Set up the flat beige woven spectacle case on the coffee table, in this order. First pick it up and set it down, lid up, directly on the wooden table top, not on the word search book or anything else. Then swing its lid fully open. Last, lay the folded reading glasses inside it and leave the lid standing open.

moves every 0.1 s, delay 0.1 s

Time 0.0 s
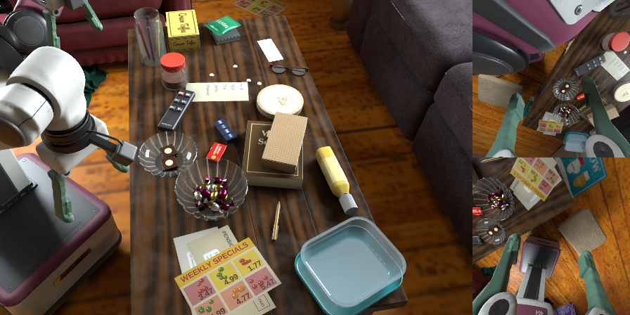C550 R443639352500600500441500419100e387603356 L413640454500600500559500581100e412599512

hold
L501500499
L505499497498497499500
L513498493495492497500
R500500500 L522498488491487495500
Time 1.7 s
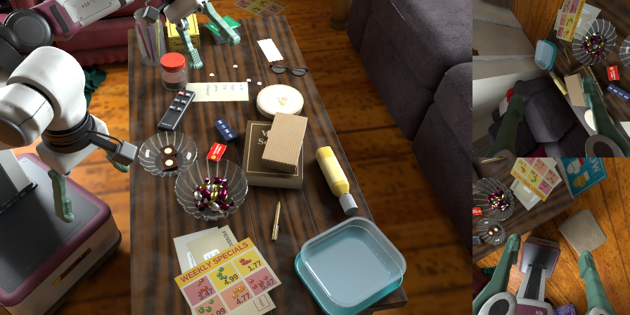C550 R444639352500600500441500419100e387603356 L494635431553566447428568514100e441632503

L569535509470457515500
L561543509472460514500
L552549510475462513500
L542552509478466512500
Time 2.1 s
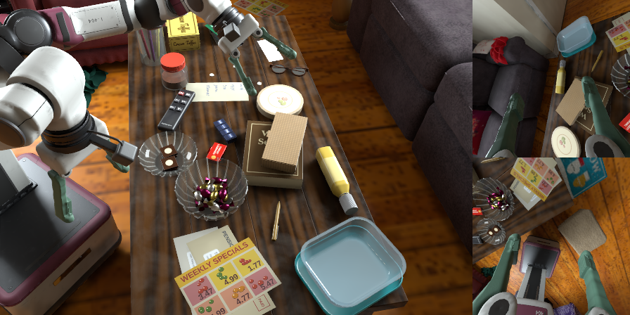C550 R444639352500600500441500419100e387603356 L523652435568560458429540442100e447647494

L532552507482470511500
L523549505485474509500
L517543504488479507500
L511536503491483505500
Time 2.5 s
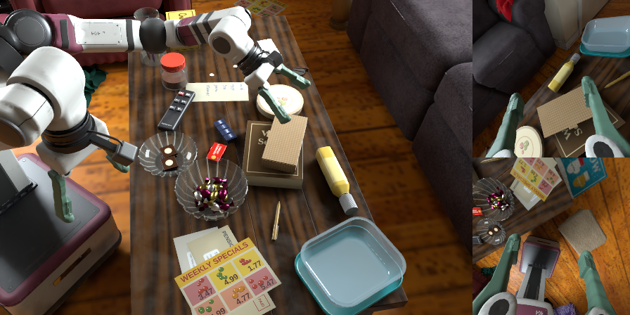C550 R444639352500600500441500419100e387603356 L536674437573562472457510410100e449658485

L506528502494487504500
L503518501496492503500
L502509500
L501502500500499500500
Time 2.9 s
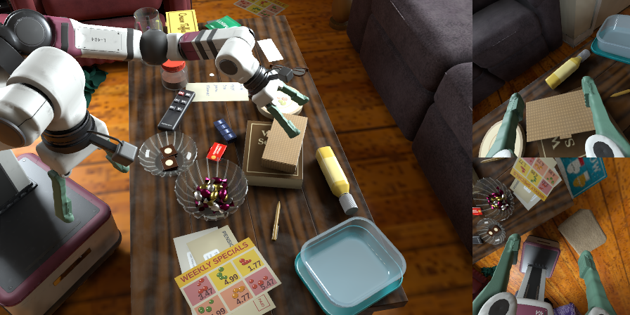C550 R443639352500600500441500419100e387603356 L539685438574564478472500404100e449664481

hold
L499499500
hold
L502503500
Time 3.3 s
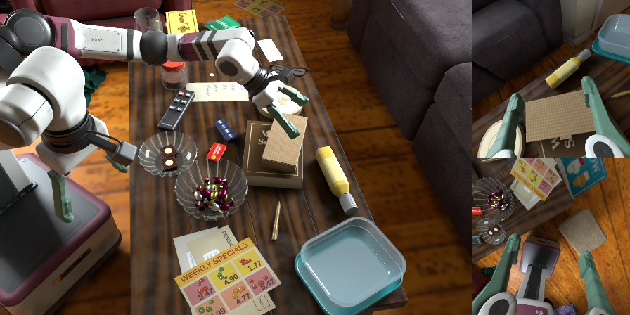C550 R443639352500600500441500419100e387603356 L539685438574564479473500404100e449664480

L507508498
L513515496
L518522494
L519525495
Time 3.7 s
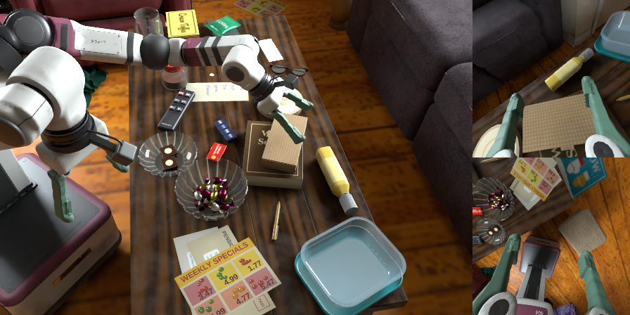C550 R443639352500600500441500419100e387603356 L543690437574564479472500404100e450664477

L516525496500500499500
L510522497
L504519498
L499513501500499500500
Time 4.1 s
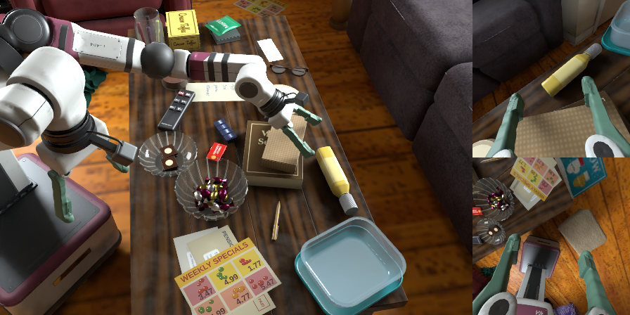C550 R443639352500600500441500419100e387603356 L549700435574564479472500404100e452664468

L494508504500497502500
L489504507501494505500
L486502511502489507500
L484503513502486508500
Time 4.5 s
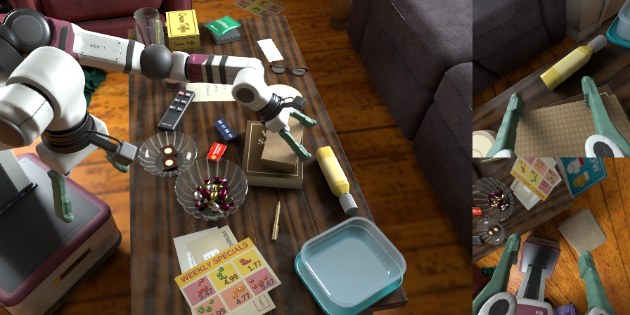C550 R443639352500600500441500419100e387603356 L545704438571569487482500402100e450667469

L482503513501485509500
L481503513500484510500
L481503511500484510500
L481503509499485509500
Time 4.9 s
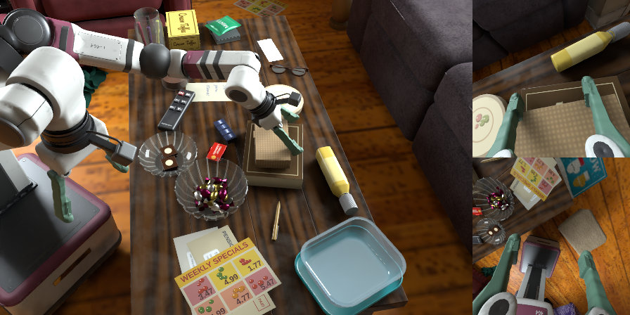C550 R443639352500600500441500419100e387603356 L538704443564577501502500400100e450667471

L482503507499487508500
L485503506499489507500
L489503504499491505500
L493498502499494504500
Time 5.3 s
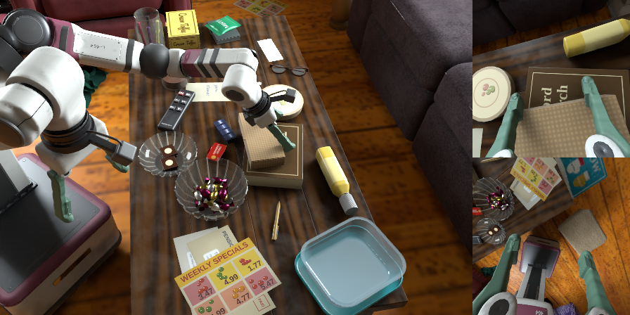C550 R443639352500600500441500419100e387603356 L531705446554583512521500402100e450667471

L497490500
L500481500500502501500
L499477500501507503500
L496479500502514506500
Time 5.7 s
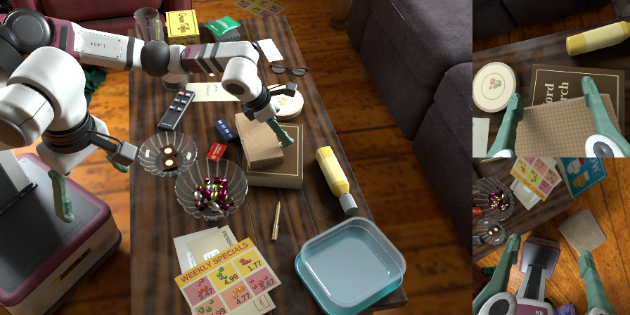C550 R443639352500600500441500419100e387603356 L529700446551585512522501402100e451665471

L493486499503520508500
L490492499503524509500
L489493499503526509500
L489493500502527508500
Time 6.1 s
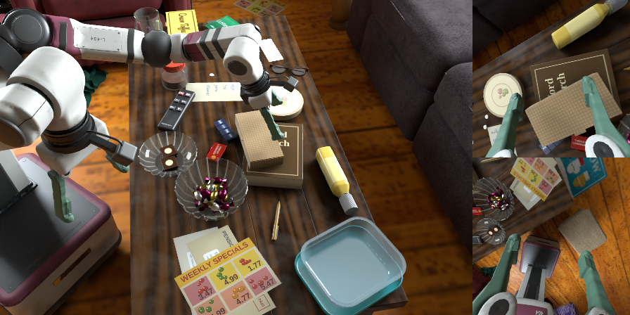C550 R443639352500600500441500419100e387603356 L526694446542591502490507401100e452660474

L489493500501527507500
L489495499501527506500
L490497499500527505500
L489499499499527504500
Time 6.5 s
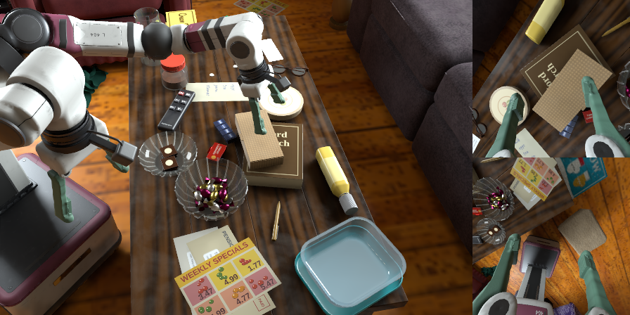C550 R443639352500600500441500419100e387603356 L521692446531594488450506414100e452657477

L489501500498528503500
L489502500498528503500
L489502499497527502500
L490501499496526500500
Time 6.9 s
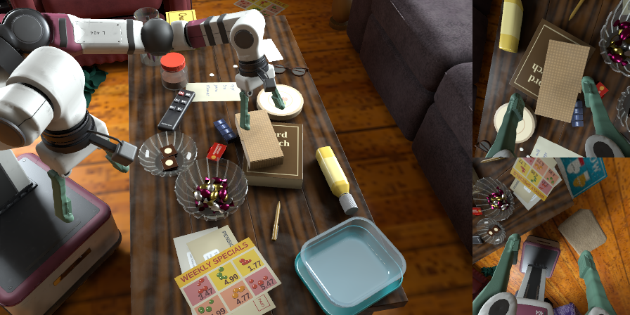C550 R443639352500600500441500419100e387603356 L516692446518595475419500442100e452655479

L491501500496524499500
L492501500496519500500
L494501500497512500500
L497500500498507500500
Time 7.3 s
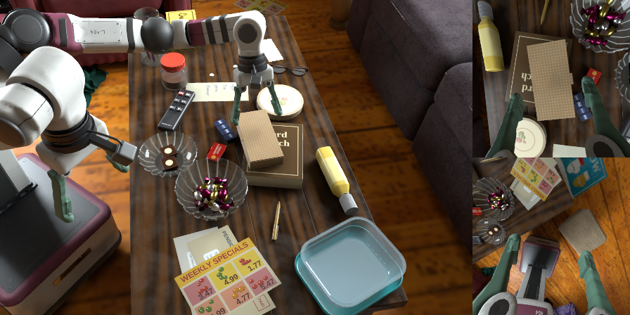C550 R443639352500600500441500419100e387603356 L512692446509593465404498471100e452655480

L498500500499504500500
L499500499
hold
hold
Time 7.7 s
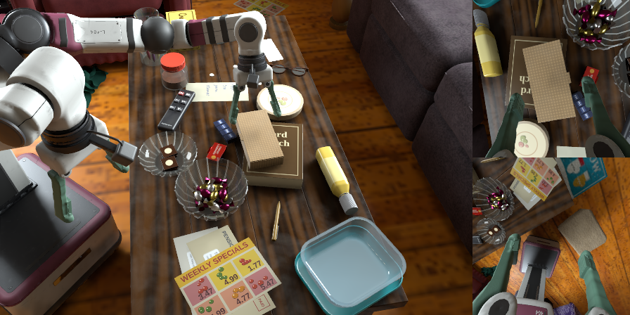C550 R443639352500600500441500419100e387603356 L512693446507593463403498476100e452655481

hold
L501506498500501500500
L502512495
L502517493500502500500
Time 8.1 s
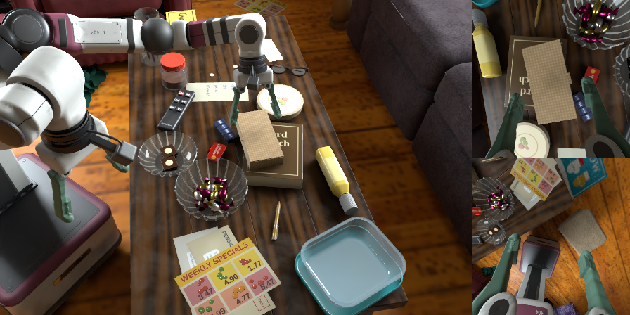C550 R443639352500600500441500419100e387603356 L512694445507593463403498477100e452655480

L502519492
L502517493501501500500
L501514494
L501511495
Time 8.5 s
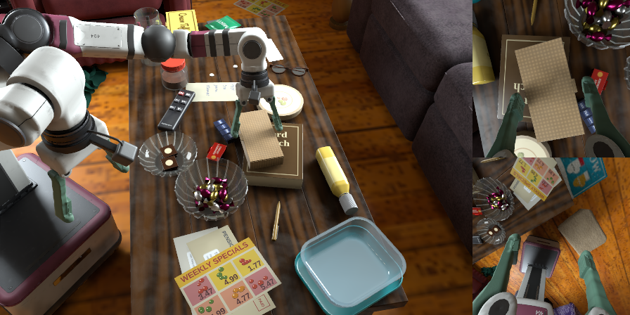C550 R443639352500600500441500419100e387603356 L513702442506593463402498479100e452658476

L501509497
L500505498
hold
L500499500
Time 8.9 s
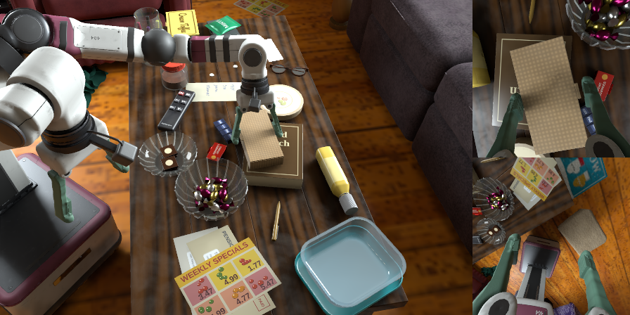C550 R443639352500600500441500419100e387603356 L513705440506593463402498479100e452659475

hold
L500499500500500500482
hold
L500500500
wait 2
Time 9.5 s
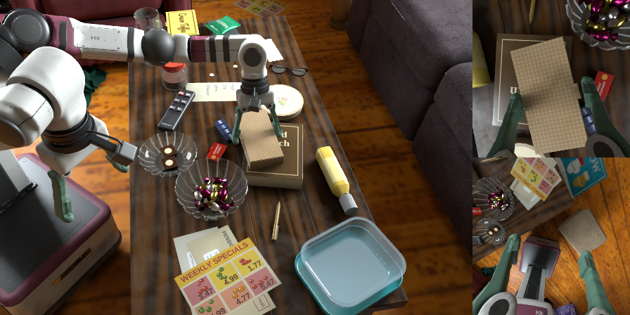C550 R443639352500600500441500419100e387603356 L513705440506593463402498479097e452659475

hold
hold
hold
L500499500
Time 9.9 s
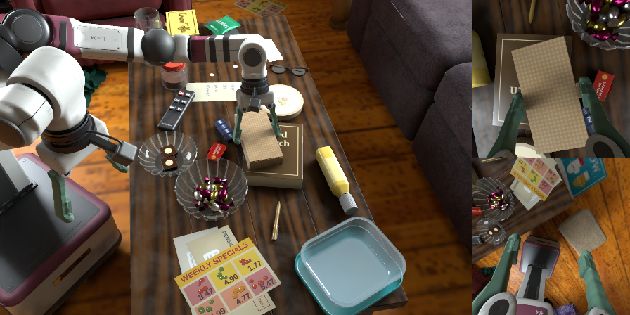C550 R443639352500600500441500419100e387603356 L513705440506593463402498479092e452659475

L500492500
L500484503500499500500
L499482515500493499500
L498484529501485499500
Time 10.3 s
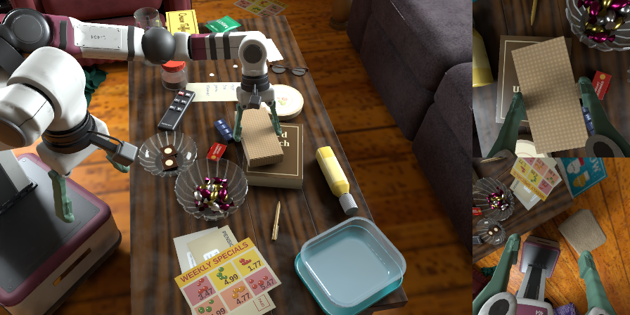C550 R444639352500600500441500419100e387603356 L513702441506593464402498478092e452658475

L497490542501479500500
L497496549500476500500
L496499552500474500500
L495500552500474500500
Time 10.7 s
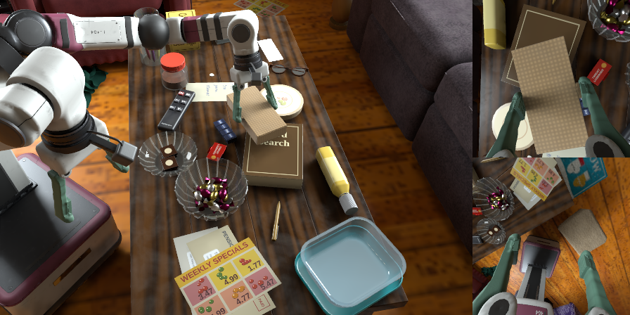C550 R443639352500600500441500419100e387604356 L512697461519593469416499446092e444657495

L494501552500474499500
L494501552501474499500
L492502552501474500500
L491503552500474501500
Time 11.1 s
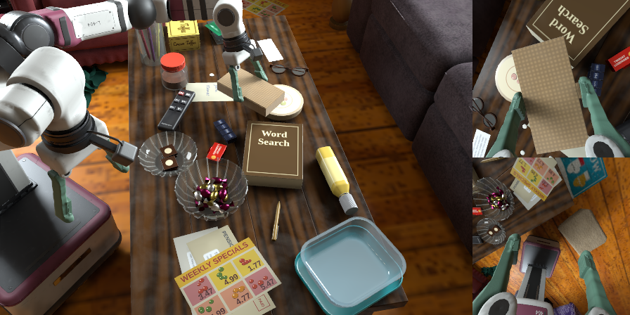C550 R443639352500600500441500419100e387604356 L510698484530593480444500417091e434651510

L489504551500474500500
L487505551500474500500
L485506550501474500500
Re499497502 L484507548501474500500
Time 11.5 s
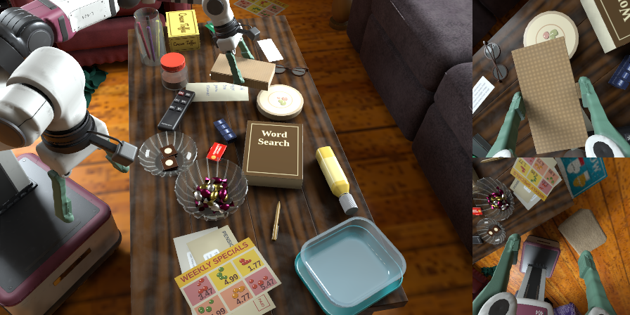C550 R443639352500600500441500419100e387604356 L506700504535593491476499403091e427644517

L483509546500476500500
L483510544500477500500
L482511542500478500500
L482511539500479500500
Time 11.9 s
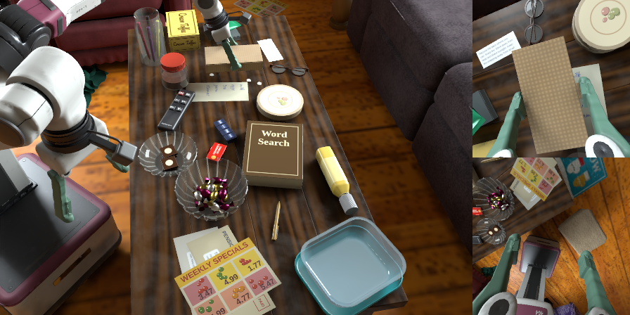C550 R443639352500600500441500419100e387603356 L499704524536593504513499401091e421636522

L482511537500480500500
L483511533500482500500
L488508525501487499500
L492504515501492499500
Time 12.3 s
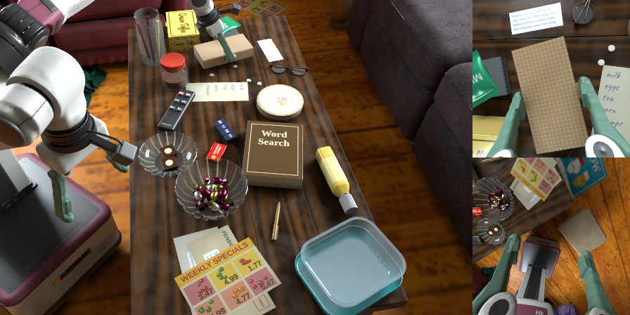C550 R443639352500600500441500419100e387603356 L491709541534593514543498410091e418636524

L496501508501496500500
L498500503500498500500
hold
L500500500
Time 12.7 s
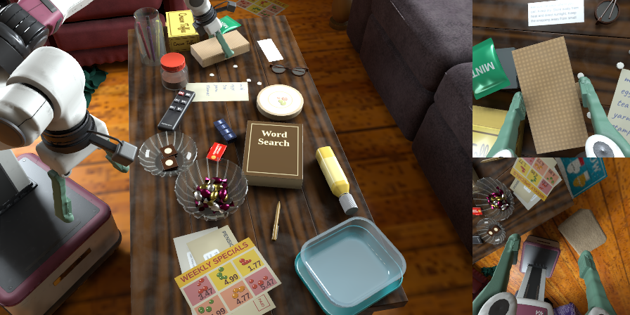C550 R443639352500600500441500419100e387603356 L489710545533593517550498413091e416636525

hold
hold
L500505500
L500510500
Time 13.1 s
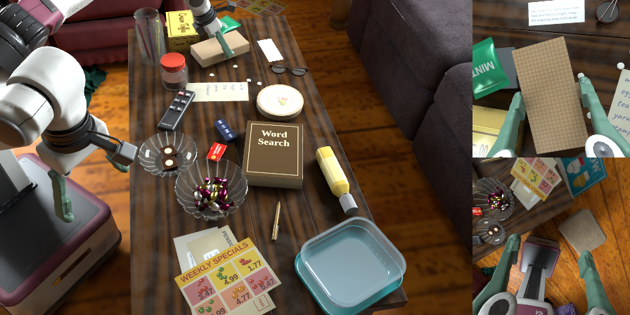C550 R443639352500600500441500419100e387603356 L489710545533593517550498413091e416637525

L500511500
L500509500
L500507500
L499505499
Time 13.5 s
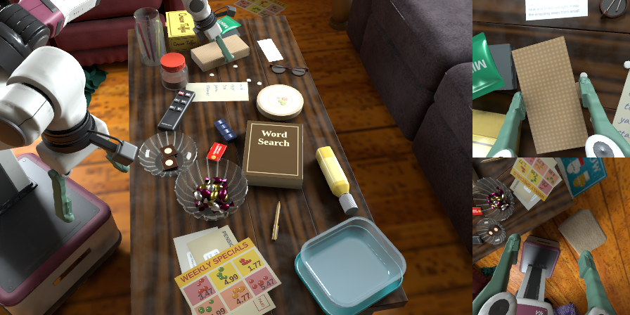C550 R443639352500600500441500419100e387603356 L489715546533593517550498413091e416642525

L500503499
hold
L500504500
hold
Re499496502 L500501500
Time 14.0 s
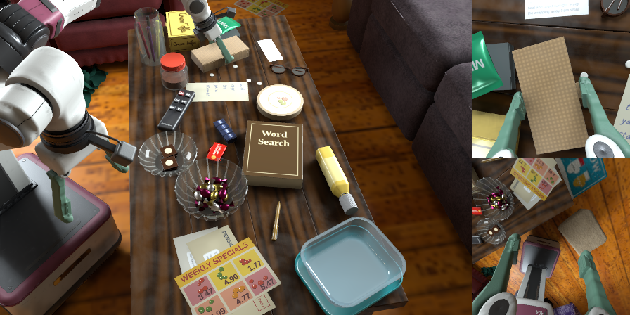C550 R443639352500600500441500419100e387603356 L489715545534593517550498413091e416643525

hold
hold
hold
L500500500
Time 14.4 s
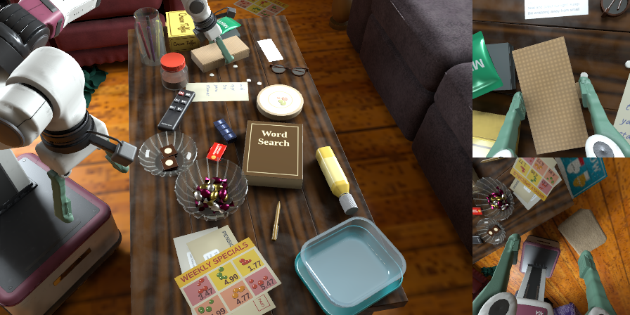C550 R443639352500600500441500419100e386602357 L489715545533593518550498413091e416643525

hold
hold
hold
L500500500500500500510
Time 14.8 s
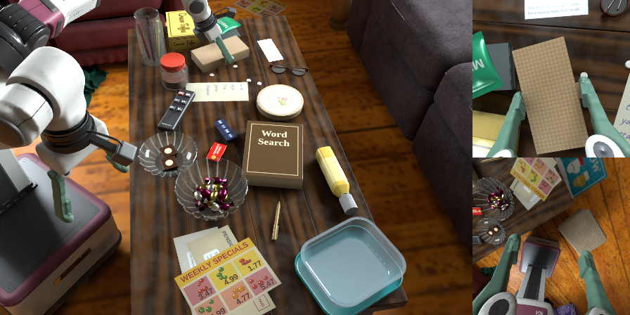C550 R443639352500600500441500419100e386602357 L489715545533593517550498413091e416643525

hold
hold
hold
hold
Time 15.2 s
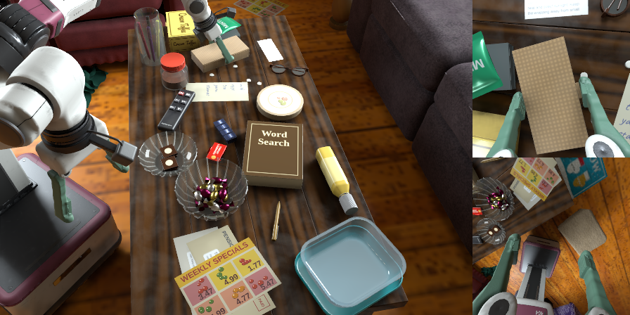C550 R443639352500600500441500419100e386602357 L489715545533593517550498413095e416643525

L500500500
hold
L500500500501500501500
L499501500503500502500
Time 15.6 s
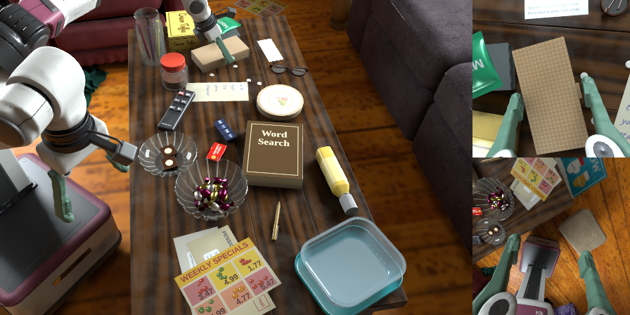C550 R443639352500600500441500419100e386602357 L489715545533593518550499413100e416643525

L499501500506500504500
L499500500508500505500
L500499501508500504500
L500499501506500503500
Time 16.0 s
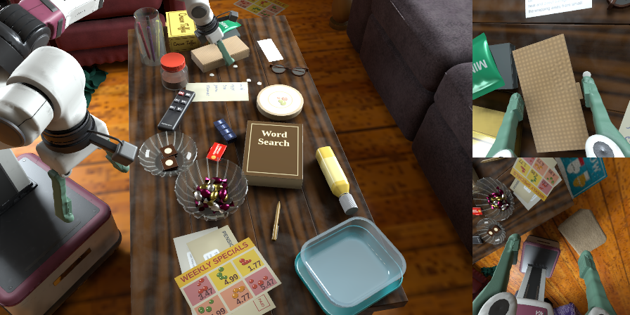C550 R443639352500600500441500419100e386602357 L489716546528592526550510414100e418643524

L500500501503500502500
hold
hold
L500499500501500500489
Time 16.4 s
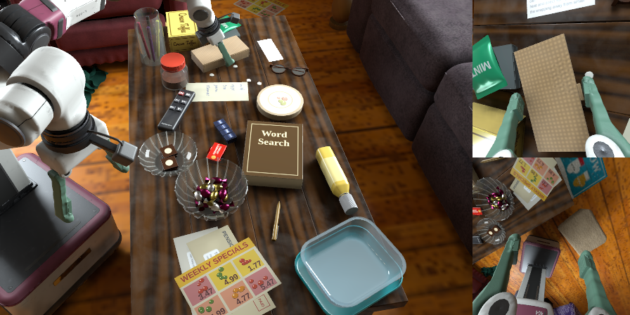C550 R443639352500600500441500419100e386602357 L489716546526592530549514414100e419644523

hold
L500500499500500500500
hold
L499500500
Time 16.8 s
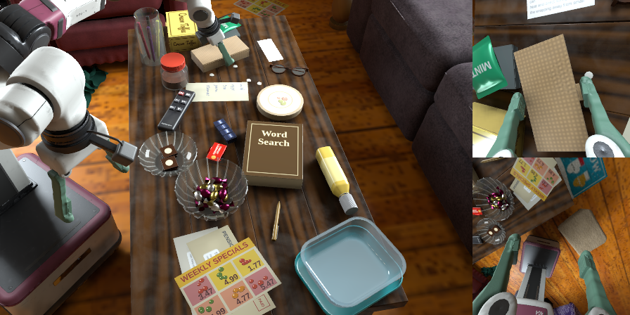C550 R443639352500600500441500419100e386602357 L489716546526592531549515414093e419644523

hold
hold
L501501500
L501504498
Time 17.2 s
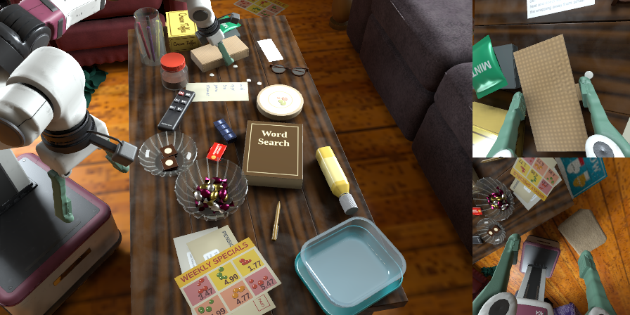C550 R443639352500600500441500419100e386602357 L489716546526592531549515414092e419644523

L501505497499500500500
L502506496497500499500
L502507496494500497500
L502506495491500496500
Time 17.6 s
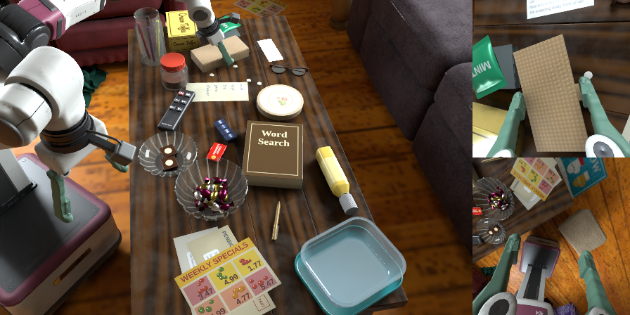C550 R443639352500600500441500419100e387602357 L489715546527592529549512414092e419644523

L503505494489500495500
L503505495488500494500
L502504497488500493500
L502503498487499493500
